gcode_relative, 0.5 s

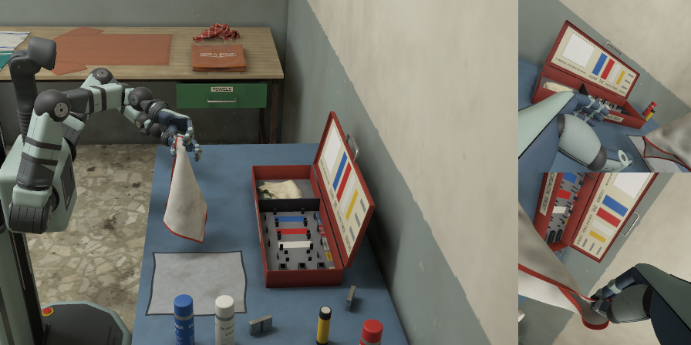R 490 -131 329, 16 -92 -35, 98 17 -1, 0, tips 12 37 104, 19 42 105, 4 38 105, -10 38 102. L 481 129 154, 0 -100 -9, -100 0 -1, 57, tips 13 -4 104, 18 -74 105, 4 -74 105, -11 -75 102. Base. Camera 556 -1609 1132, 8 85 -52, 100 -8 3

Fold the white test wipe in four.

T1 G91 G1 X15.6 Y-5.5 Z-1.0 A0.4 B-0.2 C0.0 S0.0
T2 G91 G1 X4.5 Y-23.2 Z-1.8 A-0.8 B-0.3 C5.0 S44.7
T2 M100 (thumb) 0.0 -8.2 0.0
T2 M100 (index) 0.0 5.9 0.1
T2 M100 (middle) 0.0 6.2 0.1
T2 M100 (ring) 0.0 7.1 0.1
